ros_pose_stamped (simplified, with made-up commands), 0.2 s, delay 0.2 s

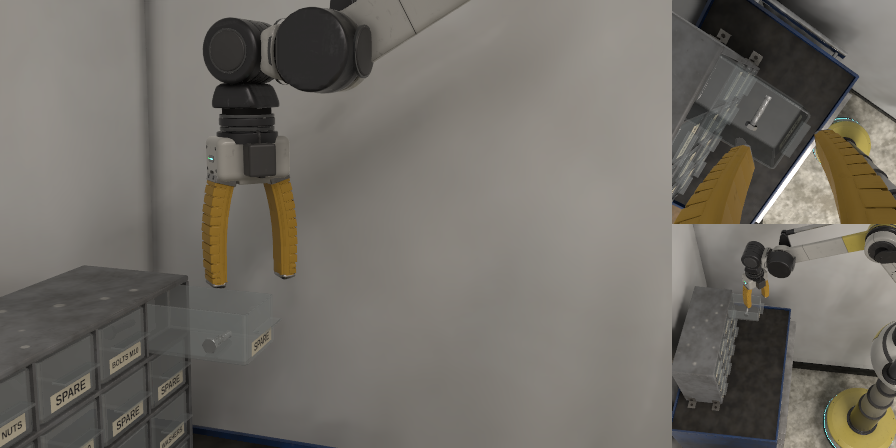R 553 392 322, -1 -2 -100, -2 -100 2, 66. Camera -210 699 547, 86 -47 -19, -48 -88 2
pose: {position: {x: 0.5531, y: 0.3921, z: 0.3216}, orientation: {x: 1.000, y: -0.009, z: -0.004, w: 0.008}}
gripper: {position: 0.0659}

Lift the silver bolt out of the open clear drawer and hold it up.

pose: {position: {x: 0.5813, y: 0.4209, z: 0.3131}, orientation: {x: 0.948, y: -0.317, z: -0.005, w: 0.010}}
gripper: {position: 0.0657}
